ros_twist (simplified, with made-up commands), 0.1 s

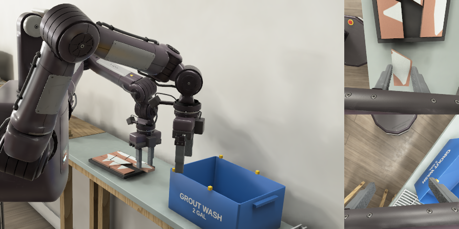R 449 -104 271, 0 0 -100, 31 95 0, 110. L 373 356 72, 1 -1 -100, 84 54 0, 38. Base. Camera 290 -1174 695, 11 96 -27, 99 -10 5

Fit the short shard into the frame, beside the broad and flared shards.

right_twist: {linear: {x: 0.000, y: 0.000, z: 0.000}, angular: {x: 0.00, y: 0.00, z: 0.00}}
right_gripper: {position: 0.110}
left_twist: {linear: {x: -0.073, y: 0.139, z: -0.004}, angular: {x: 0.07, y: 0.01, z: 0.09}}
left_gripper: {position: 0.028}
cmd_vel: {linear: {x: 0.000, y: 0.000}, angular: {z: 0.00}}
